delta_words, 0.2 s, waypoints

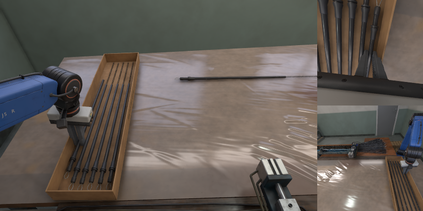R -332 614 475, -13 99 1, -99 -13 3, 13. Camera 634, -4 68 73, 100 5 0

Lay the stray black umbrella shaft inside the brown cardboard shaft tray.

R right 0 tipaway 0 open 15
